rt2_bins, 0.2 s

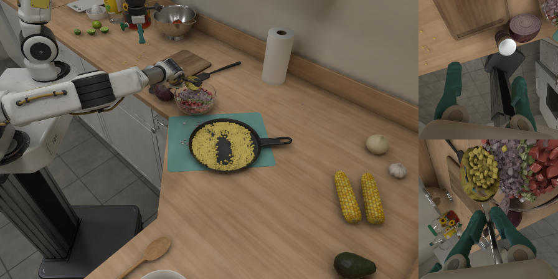R 500 267 132, 8 71 -70, -3 -70 -71, 7. L 346 414 250, 0 0 -100, 21 -98 0, 72. Camera 601 -722 824, 1 69 -72, 100 -1 0

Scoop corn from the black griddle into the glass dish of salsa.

0 129 129 131 146 145 116 255 128 128 128 128 128 128 0
